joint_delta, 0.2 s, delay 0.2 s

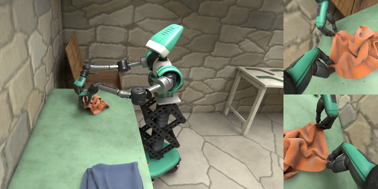R joints 74 13 -49 46 74 -67 -46, 675 -59 891, 5 0 -100, 44 90 2, 3, tips 15 34 125, 21 52 126, 5 52 127, -13 47 122, -28 49 109. L joints 88 39 -89 81 84 -46 -5, 624 105 891, 6 3 -100, -70 72 -2, 4, tips 14 -37 124, 22 -53 127, 4 -59 124, -13 -50 121, -27 -51 110. Torso joints 240. Base. Camera 541 1517 1750, -20 -86 -47, -98 17 11

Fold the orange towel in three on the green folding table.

R521550503616494440519497t506542478i498475488m500487493r500501500l500500500 L556487526469577425350496t506460479i496526488m500508496l500500500 T501
